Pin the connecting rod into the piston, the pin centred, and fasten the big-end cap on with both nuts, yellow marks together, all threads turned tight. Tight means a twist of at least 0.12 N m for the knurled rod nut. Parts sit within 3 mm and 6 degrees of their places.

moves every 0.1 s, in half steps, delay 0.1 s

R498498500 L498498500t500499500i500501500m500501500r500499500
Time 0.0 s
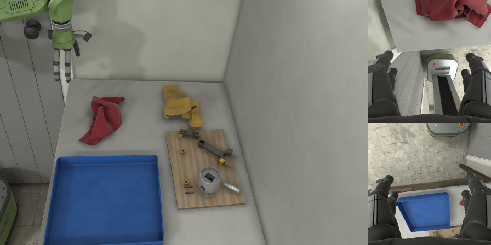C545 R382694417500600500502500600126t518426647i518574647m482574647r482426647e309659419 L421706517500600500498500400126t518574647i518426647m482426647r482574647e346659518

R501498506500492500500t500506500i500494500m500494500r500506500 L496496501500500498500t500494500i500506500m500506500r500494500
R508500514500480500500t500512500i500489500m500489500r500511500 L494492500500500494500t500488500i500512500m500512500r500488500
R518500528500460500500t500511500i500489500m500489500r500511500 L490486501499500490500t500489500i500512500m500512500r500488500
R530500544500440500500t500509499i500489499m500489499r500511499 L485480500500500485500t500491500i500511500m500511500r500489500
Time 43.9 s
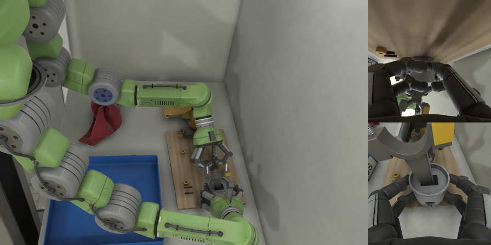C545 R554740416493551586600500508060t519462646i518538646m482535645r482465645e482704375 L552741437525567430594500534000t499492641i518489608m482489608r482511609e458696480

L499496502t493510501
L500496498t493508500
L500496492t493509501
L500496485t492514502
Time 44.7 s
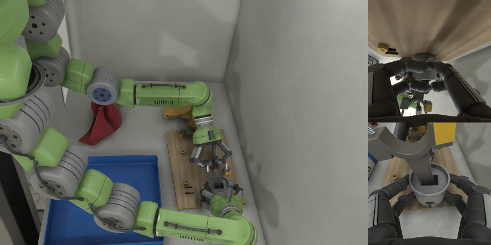C545 R554740416494551586600500507060t519462646i518538646m482535645r482465645e482704375 L552740436525567430594500534000t500496643i518489608m482489608r482511609e458696480

Lt494514502
Lt494512502
Lt494513502
Lt494512502
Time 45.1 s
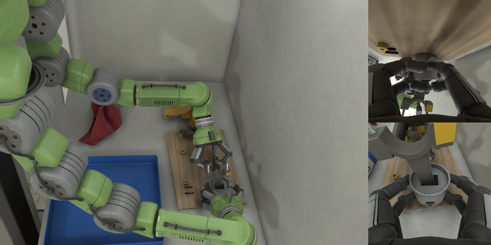C545 R555740416495551586600500506060t519462646i518539646m482536645r482466645e482704374 L552740435525567430594500534000t500498643i518489608m482489608r482511609e458696479

Lt494513503
L500500494t494512503
L500500500t494513503
L501500510t494512502
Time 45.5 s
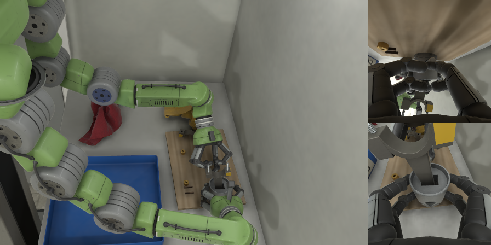C545 R555740416495551586600500506060t519463646i518539646m482536645r482466645e482704374 L552740435525567430594500534000t500499643i518489608m482489608r482511609e458696479

L501500520
Rm500459486 L502502524500502500500t495511502
L500506523t496508501
L500506515t499497501
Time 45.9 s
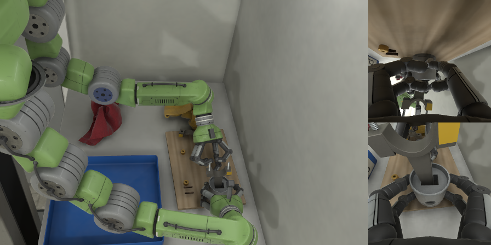C545 R554740417494551586600500507060t519462646i518539646m482535645r482466645e482704375 L552741439524567430594500533004t499509647i518489608m482489608r482511609e459695481

L499506504t500492500
L499502494
L499500488t501497500
L500498484
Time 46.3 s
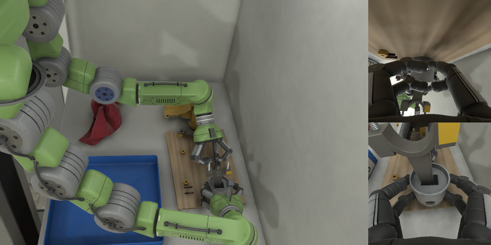C545 R554740417494551586600500507060t519462646i518539646m482535645r482466645e482704375 L552742439524567430594500533000t499503647i518489608m482489608r482511609e460696481

L499498482t501498499
L498498478
L499500471
L498500468t499498500
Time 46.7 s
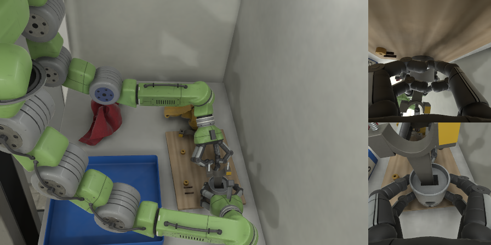C545 R554740416494552585600500507060t519462646i518539646m482535645r482465645e482704375 L553742438525567430594500534000t501501647i518489608m482489608r482511609e460696480

L499500463t498498500
L498502461
L498502461
L499502465t496499499
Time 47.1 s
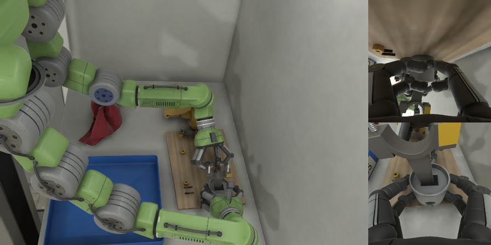C545 R554740415494552585600500507060t519462646i518538646m482535645r482465645e482704374 L553741434525568431594500534000t502500647i518489608m482489608r482511609e460696479

L498502469
L497502472
Lt496496498
Lt496498499
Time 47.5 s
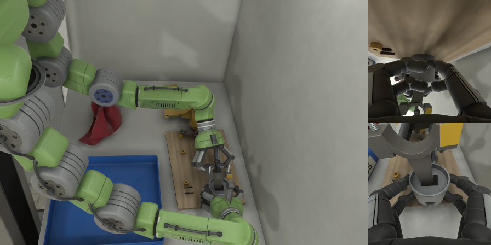C545 R554740415494552585600500507060t519462646i518538646m482535645r482465645e482704374 L553742433525568431594500534000t502500647i518489608m482489608r482511609e460695478

Lt496495497
Lt496500499
L496500476t495496497
L495500474t496500498
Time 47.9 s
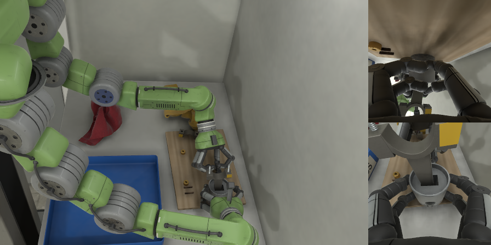C545 R554740415493552585600500507060t519462646i518538646m482535645r482465645e482704374 L554742432525568431594500534000t501498646i518489608m482489608r482511609e460696478

L496498470t496496496
L495498466t497500498
L495498466t496498497
L497498464t496502499
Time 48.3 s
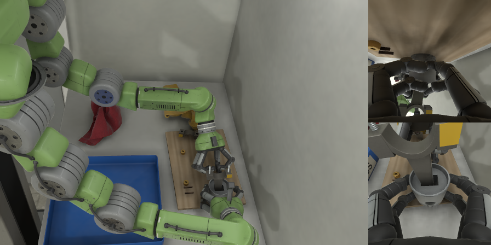C545 R554740415493552585600500508060t519462646i518538646m482535645r482465645e482703374 L554742431525568431594500534000t501500645i518489608m482489608r482511609e460696478

L497498464t496502500
L498498468t496500499
Lt496501500
Lt496502500
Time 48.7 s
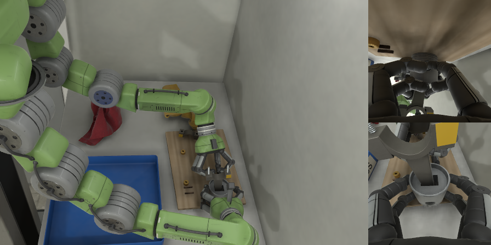C545 R554740414494552585600500507060t519462646i518538646m482535645r482465645e482703374 L553742428525568431594500534000t501502645i518489608m482489608r482511609e460696477

Lt496503500
Lt496504501
hold
Lt497504501
L496496478
Lt497504501
L496496476
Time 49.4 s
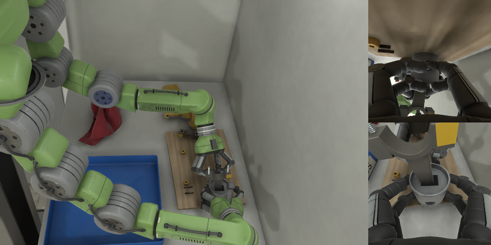C545 R554740414494552585600500507060t519462646i518538646m482535645r482465645e482704374 L553742428525568431594500534001t500505645i518489608m482489608r482511609e460696477

L495496474
L497496474
hold
L498498478t497500501
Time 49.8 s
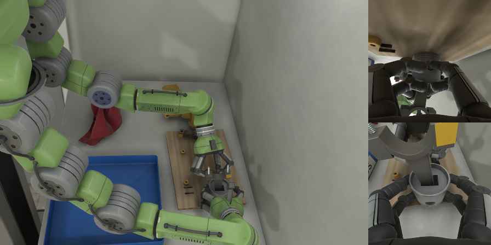C545 R554740414494552585600500507060t519462646i518538646m482536645r482465645e482704374 L553742427525568431594500534002t501507645i518489608m482489608r482511609e460696477

hold
Lt497499501
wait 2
L498498484
L498498490t498499500
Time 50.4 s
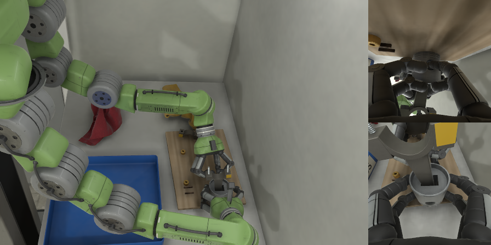C545 R554740414494552585600500507060t519462646i518538646m482536645r482465645e482704374 L553742427525568431594500535002t500507646i518489608m482489608r482511609e460696477

L499498502
L497500513
L498500523
L495498530500502500500t498501500
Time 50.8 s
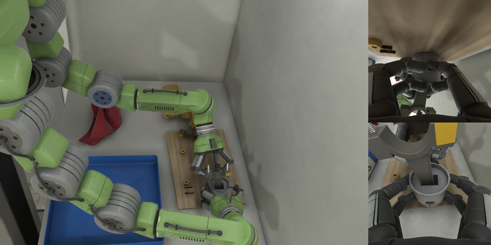C545 R554740416494551586600500507060t519462646i518538646m482535645r482465645e482704374 L553742429525567430594500534001t500505646i518489608m482489608r482511609e460696477

L490492540504502501500t499498500
L483486548511500503500t500496500
L475476556520500507500t501495500
L468468560527500510500
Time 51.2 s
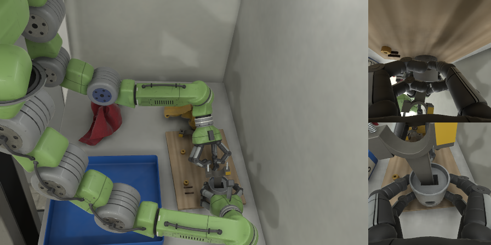C545 R554740417493551586600500508060t519462646i518539646m482535645r482465645e482704375 L549740440523573436594500533000t499502647i518489608m482489608r482511609e458695480

L464466561530500511500
Re502502501 L465468558530500511500e494468501
L473474546523502509500
L481482530516502506500
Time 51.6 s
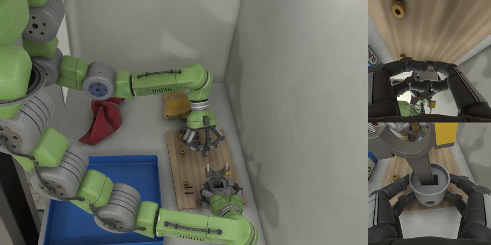C545 R554740417493551586600500508060t519462646i518539646m482535645r482465645e482704375 L543734451518585450594499534000t500500647i518489608m482489608r482511609e455691481

L491492515
hold
L496498501500500502500
L496498501
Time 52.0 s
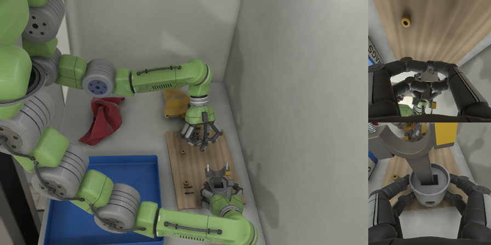C545 R554740417493551586600500508060t519462646i518539646m482535645r482465645e482704375 L542733454516588454594500533000t500500647i518489608m482489608r482511609e455689481

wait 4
L499500502
hold
hold
hold
Lt501504502i500499504m500499504r500501504
Lt505520506i500491521m500490521r500509521
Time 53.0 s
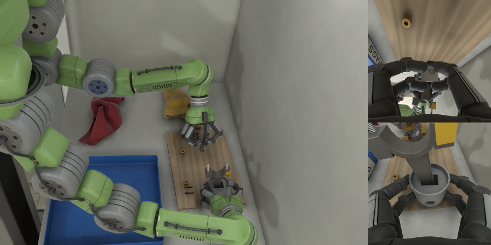C545 R554740417493551586600500508060t519462646i518539646m482535645r482465645e482704375 L542733454515588455594500533000t500500647i518489608m482489608r482511609e455689481

Lt508544507i500467537m500466537r500533537
Lt513557502i500450534m500450534r500550534
Lt513552495i500448517m500447517r500552517
Li500466503
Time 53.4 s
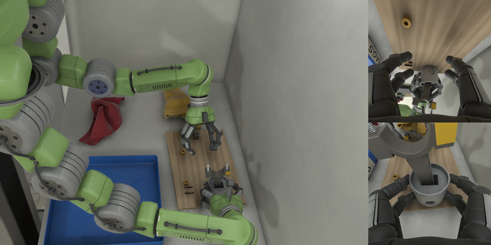C545 R554740417493551586600500508060t519462646i518539646m482535645r482465645e482704375 L542733454515588455594500533082t511549654i518451647m482451647r482549648e455689481

Lt505517494r500516498
Li500494499
Lm500498500
R498494500 Lm500499500
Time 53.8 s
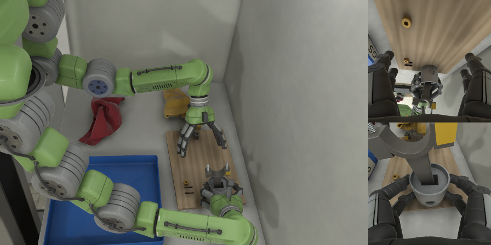C545 R554740417493551586600500508060t519462646i518539646m482535645r482465645e482704375 L542733454515588455594500533126t518574647i518426647m482427647r482574647e455689481

hold
hold
hold
hold
R498494499
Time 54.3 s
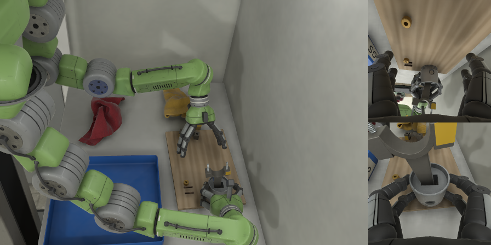C545 R554740417493551586600500508060t519462646i518538646m482535645r482465645e482704375 L542733454515588455594501533126t518574646i518426647m482426647r482574647e455689481

hold
hold
hold
hold
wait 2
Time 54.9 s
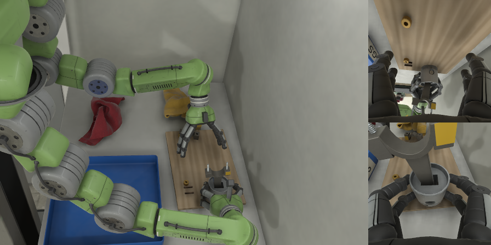C545 R554740417493551586600500508060t519462646i518538646m482535645r482465645e482704375 L542733454515588455594501533126t518574646i518426647m482426647r482574647e455689481

hold
R496498501t499526493i500462489m500464489r500536489 L497494503500494502500t500498500i500501500m500501500r500499500
R497504503t500512498i500482497m500483497r500517497 L495488503500484508500t500492500i500507500m500507500r500493500
R497504503t500499500i500500501m500500501r500500501 L495484505498468517500t500487500i500512500m500512500r500488500
R496504499t500499500i500501500m500501500r500499500 L496484507498452525500t500488500i500511500m500511500r500489500
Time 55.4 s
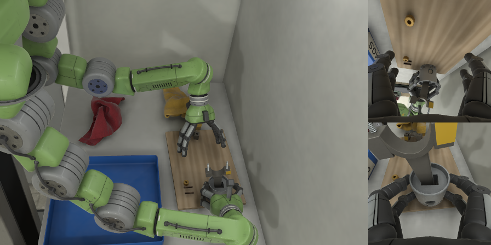C545 R554740417494551586600500508061t519462646i518539646m482536646r482465646e482704375 L541731454515588456591504541123t518569647i518430647m482430647r482569647e455688481

R497504495t500498500i500501500m500501500r500499500 L497488511497442530500t500491500i500511500m500511500r500489500
R497502486t500498500i500501500m500501500r500498500 L495492512498436532500t500494500i500511500m500511500r500489500
R498492468504498499500t500497500i500502500m500503500r500497500 L493494514498434533500t500496500i500511500m500511500r500489500
R498478453510498498500t500491500i500508500m500510500r500489500 L494492516498434532500t500496500i500511500m500511500r500489500
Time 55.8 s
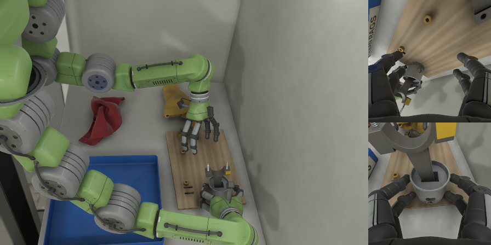C545 R554740415493551586600500508067t519459647i518542647m482538646r482463646e482704374 L541729457514591461561523575096t518557647i518445647m482445647r482555647e455684480

R494460454521496495500t500490500i500511500m500513500r500487500 L494494516499432529500t500494500i500511500m500511500r500489500
R492448469533496492500i500508500r500489501 L492496518499432529500t500492500i500511500m500511500r500489500
R489442499541496490500m500506500 L491498521499432527500t500491500i500511500m500511500r500488500e504494501
R487444528545496489500r500497500 L491500523499430527500t500491500i500512500m500511500r500488500e504504501
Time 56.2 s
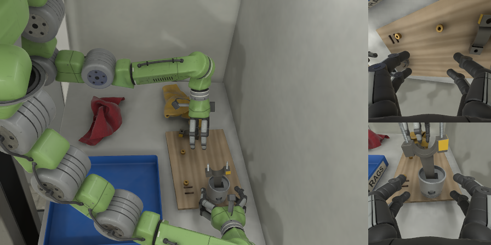C545 R554731407493534594599494509086t519449647i518551647m482550646r482450646e483702369 L540729460512593466511532594076t518550647i518457647m482458647r482542647e455679480

R487458547537496491500r500499500 L491502523501430527500t500491500i500512500m500512500r500488500e504502501
R488476549527498493500t499506500i500497500m500496500r500502500 L491502523500430525500t500492500i500512500m500512500r500488500e504498501
R491488537517498496500i500495500m500494500r500505500 L491502523500430523500t500490500i500506500m500506500r500495500e502496501
R495496522e501498506 L489504523502428522500t500488500i500506500m500506500r500495500e502504501
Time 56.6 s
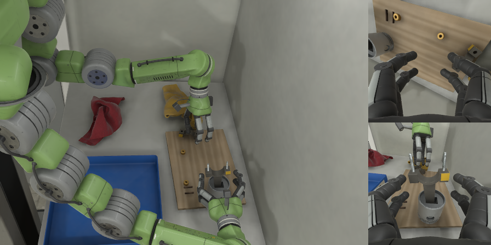C545 R551723416493512599598485509083t519452647i518550647m482550646r482450647e482704370 L538729465510595472457530585052t518539647i518471647m482471647r482529647e455679481

R498498509t500502500i500495500m500494500r500505500 L489504523502428522500t500488500e502504501
R497500503i500495500m500494500r500505500 L489506523502428522500t500497499i500508498m500509498r500492498e505504503
Ri500495500m500494500r500505500 L491506523503428520500t500490497i500519494m500519494r500481494e502500501
Rt500502500i500495500m500495500r500505500 L491506523504430517500t500498499i500502499m500502499r500498499e500498502
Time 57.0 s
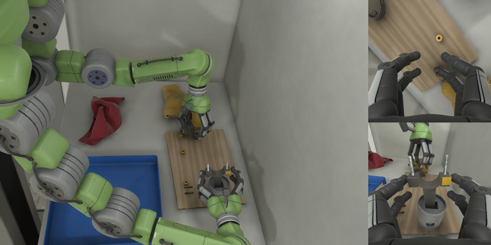C545 R551723418492510599598484509074t518455647i518545647m482542646r482456647e481704372 L536731471507597478415518550035t518528646i518477646m482478646r482523646e455680481

Rt500504500i500495500m500495500r500505500 L491506523504428515500t500498501i500494502m500494502r500505502e500502502
Rt500505500i500499500m500495500r500505500 L491508523504426515500i500489503m500489503e502502501
Rt500499500m500495500r500505500 L491508521504428515500e502502501
Rt500499500m500495500r500505500 L492506518503428514500i500498500e504502501
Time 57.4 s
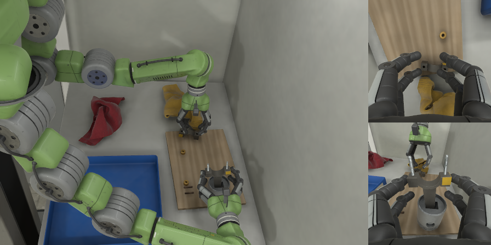C545 R551723418492510599598484509071t518456647i518543647m482537646r482461647e481704372 L535733476505599484400505499033t518525647i518476647m482476647r482524647e455680482

Ri500499500m500495500r500505500 L492508518505426511500r500501500e502500501
Rm500495500r500505500 L492508517505426511500e502498500
Rm500496500r500505500 L493508514505426511500e504502499
Rm500495500r500505500 L495508514506426509500e506502499
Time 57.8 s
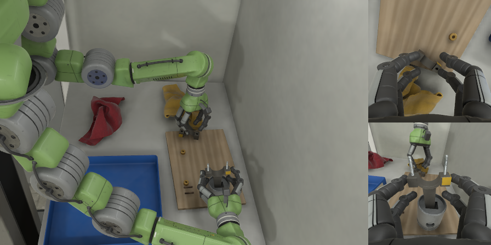C545 R551723418492510599598484509072t518455647i518543647m482531646r482467647e481704372 L534734479503599490415498447034t518525647i518475647m482475647r482525647e455680482

Rm500496500r500505500 L495506512506428509500
Rm500496500r500505500 L494506510508428506500
R504498501500500508500m500496500r500505500 L495506505507430504500e505502497
R509496502498500517500m500496500r500505500 L497506503507434504500
